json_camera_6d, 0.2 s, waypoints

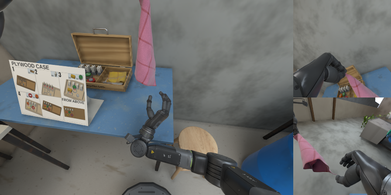R 41 -4 513, -8 -90 43, 88 -27 -39, 37, tips 15 21 125, 21 73 125, 4 73 125, -13 74 122, -27 76 109. L -6 -294 289, -4 20 98, 7 98 -20, 0, tips 12 -42 124, 21 -49 125, 4 -49 125, -13 -47 122, -28 -49 110. Base. Head 0 42. Camera 560, 0 -69 -72
{"right": {"position": [0.041, -0.004, 0.513], "rotation": [-0.465, -0.343, -0.816, 0.881, -0.266, -0.390], "gripper": 0.037, "thumb": [0.015, 0.021, 0.125], "index": [0.021, 0.073, 0.125], "middle": [0.004, 0.073, 0.125], "ring": [-0.013, 0.074, 0.122], "little": [-0.027, 0.076, 0.109]}, "left": {"position": [-0.006, -0.294, 0.289], "rotation": [0.996, -0.062, 0.057, 0.072, 0.977, -0.199], "gripper": 0.000, "thumb": [0.012, -0.042, 0.124], "index": [0.021, -0.049, 0.125], "middle": [0.004, -0.049, 0.125], "ring": [-0.013, -0.047, 0.122], "little": [-0.028, -0.049, 0.110]}, "base": [0.000, 0.000, 0.000], "head": [-0.001, 0.732]}

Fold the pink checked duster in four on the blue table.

{"right": {"position": [0.039, -0.027, 0.524], "rotation": [-0.466, -0.343, -0.816, 0.881, -0.268, -0.390], "gripper": 0.036, "thumb": [0.015, 0.021, 0.125], "index": [0.021, 0.073, 0.125], "middle": [0.004, 0.073, 0.125], "ring": [-0.013, 0.074, 0.122], "little": [-0.027, 0.075, 0.109]}, "left": {"position": [-0.006, -0.294, 0.290], "rotation": [0.996, -0.061, 0.058, 0.072, 0.978, -0.198], "gripper": 0.000, "thumb": [0.017, -0.060, 0.117], "index": [0.020, -0.037, 0.121], "middle": [0.004, -0.044, 0.123], "ring": [-0.013, -0.047, 0.122], "little": [-0.028, -0.049, 0.110]}, "base": [0.000, -0.001, 0.000], "head": [0.010, 0.732]}
